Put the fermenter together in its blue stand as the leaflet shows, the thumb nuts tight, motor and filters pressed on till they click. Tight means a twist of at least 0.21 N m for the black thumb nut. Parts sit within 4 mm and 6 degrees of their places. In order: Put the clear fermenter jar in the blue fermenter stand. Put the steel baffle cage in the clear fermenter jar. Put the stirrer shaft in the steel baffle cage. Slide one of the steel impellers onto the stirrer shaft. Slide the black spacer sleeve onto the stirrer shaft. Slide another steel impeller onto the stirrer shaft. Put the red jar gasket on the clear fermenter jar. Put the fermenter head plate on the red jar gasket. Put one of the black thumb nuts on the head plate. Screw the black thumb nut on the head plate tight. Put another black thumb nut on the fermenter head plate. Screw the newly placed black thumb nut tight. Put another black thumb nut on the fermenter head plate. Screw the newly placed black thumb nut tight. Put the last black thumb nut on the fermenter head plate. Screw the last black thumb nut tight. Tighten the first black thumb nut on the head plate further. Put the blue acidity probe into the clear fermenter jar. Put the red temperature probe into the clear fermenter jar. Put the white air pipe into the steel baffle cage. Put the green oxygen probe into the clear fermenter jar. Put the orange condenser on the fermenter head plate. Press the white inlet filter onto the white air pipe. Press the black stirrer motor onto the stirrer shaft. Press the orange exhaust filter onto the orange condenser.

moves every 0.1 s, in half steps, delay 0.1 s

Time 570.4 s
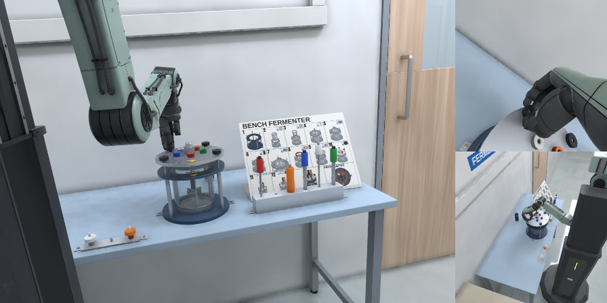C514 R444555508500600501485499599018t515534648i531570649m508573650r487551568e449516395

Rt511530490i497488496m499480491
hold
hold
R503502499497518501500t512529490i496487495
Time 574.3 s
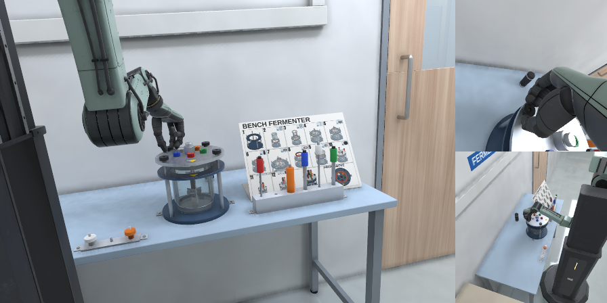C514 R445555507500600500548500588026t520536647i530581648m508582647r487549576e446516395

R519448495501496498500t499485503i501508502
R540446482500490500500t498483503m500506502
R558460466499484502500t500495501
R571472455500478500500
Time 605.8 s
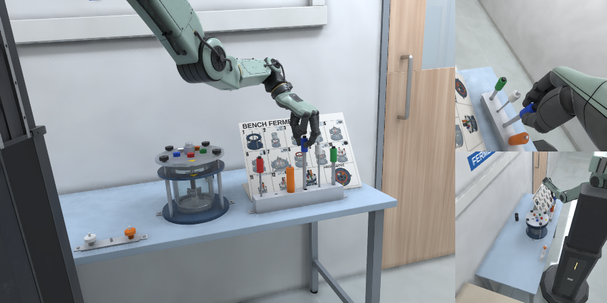C514 R559554486500600500567500426011t520540649i532569650m508571650r487551568e487490435

R460458526497468501500
R455470530498466499500
R454476532500464500500
R455476530500464500500
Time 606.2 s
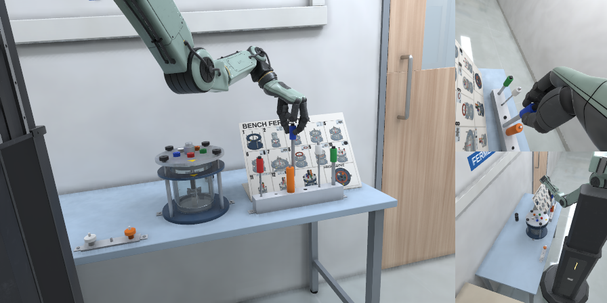C514 R550545492500600500583499445011t520540649i532569650m508571650r487551568e480496432

R454474524500464500500
R451472521500464500500
R449470517500464500500
R443468511501464498500
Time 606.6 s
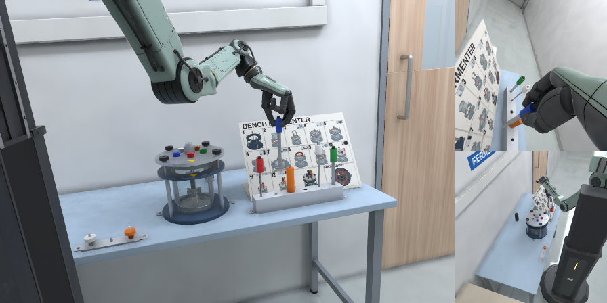C514 R539539498501600499595499470011t520540649i532569650m508571650r487551568e473501428

R440464505503464499500
R436462498503464499500
R433460492501464498500
R431458488501464498500
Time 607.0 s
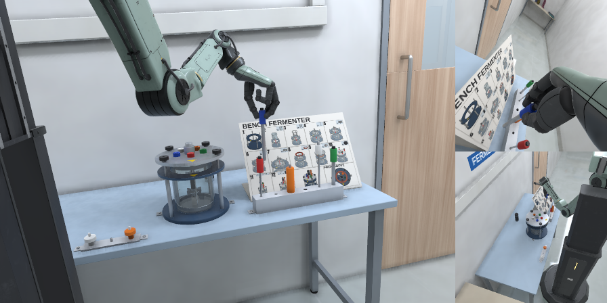C514 R526531498503600501600498498011t520540649i532569650m508571650r487551568e465506421

R427458486501466498500
R428458485501466498500
R428456485503464499500
R428456485503464499500
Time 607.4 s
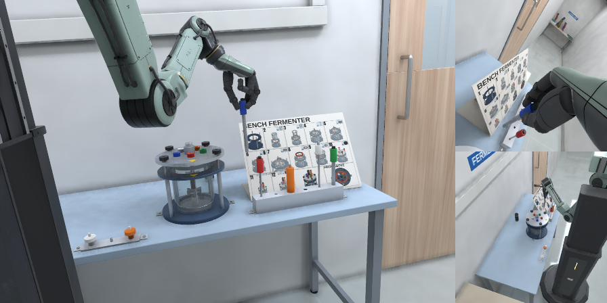C514 R510521495504600504597495525011t520540649i532569650m508571650r487551568e459511412

R428456482503464499500
R428456485503464499500
R427456486503464499500
R428458485503464499500
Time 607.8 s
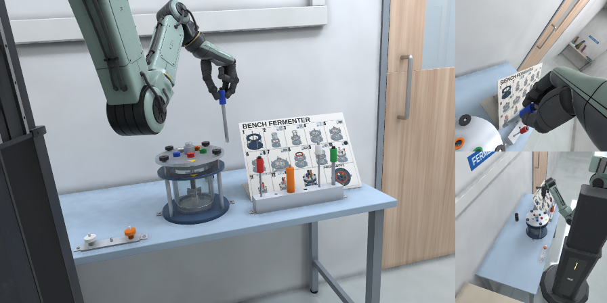C514 R494511491505600508586492551011t520540649i532569650m508571650r487551568e454514405

R428462485502464501500
R429468487501464503500
R433480489498464503500
R433492492496464502500
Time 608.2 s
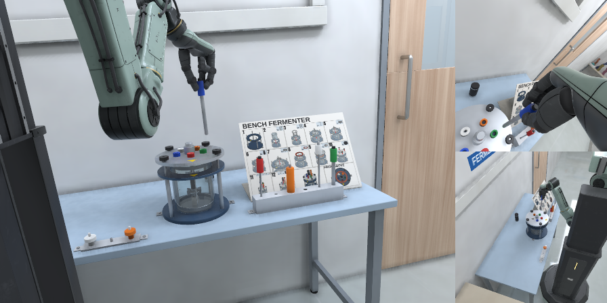C514 R478504488503599510568490573011t520540649i532569650m508571650r487551568e451515402

R433506496494464503500
R435520497494466503500
R440532500492468502500
R447538500490470501500
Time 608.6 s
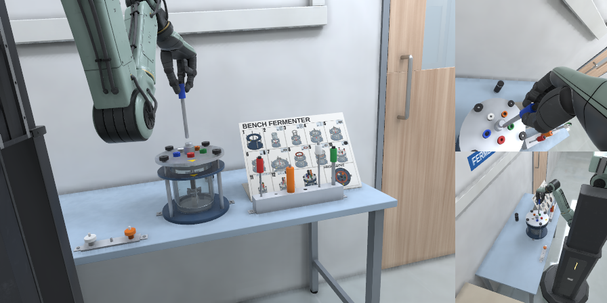C514 R463506487501600506546494588011t520540649i532569650m508571650r487551568e449515398

R460534502490478501500
R473524503493486501500
R487514502496492502500i497488495m500490495
hold
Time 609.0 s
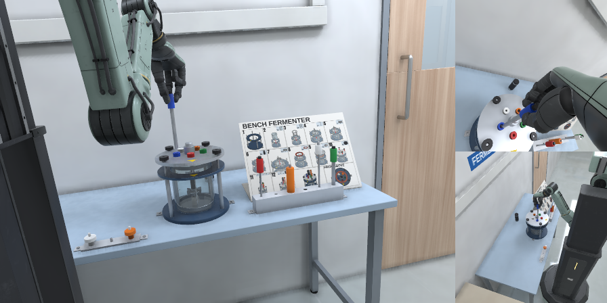C514 R455512487501600500532500595011t520540649i532569650m508571650r487551568e448516396

hold
R500498500500500500500
R498500499
R498508499503500499500
